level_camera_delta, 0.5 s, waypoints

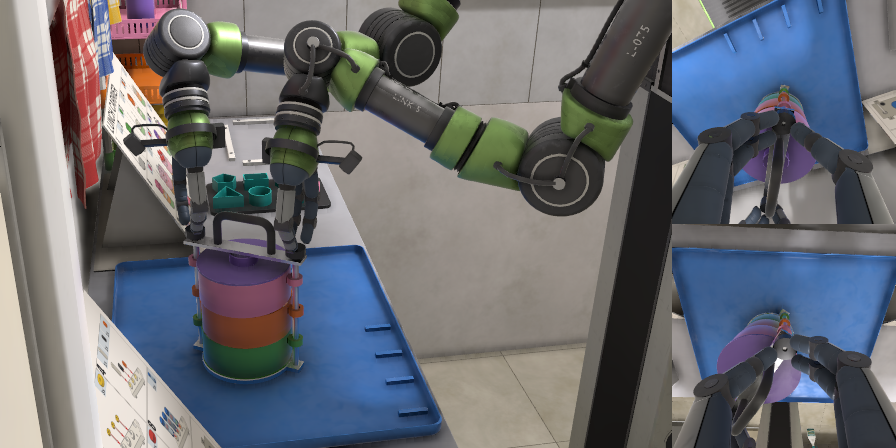R -185 543 1089, 0 100 0, -31 0 95, 13, tips 0 -16 145, 12 14 147, -12 14 147. L -45 542 1039, 0 100 1, -27 1 -96, 12, tips 0 15 146, 12 -14 147, -12 -15 147. Base. Camera 761, 1 45 89, 100 -2 0

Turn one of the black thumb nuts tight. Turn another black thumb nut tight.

R499508500500583500498t500501500i500499500m500499500 L500509501500584500501t500500499i500500500m500500499 B500500500
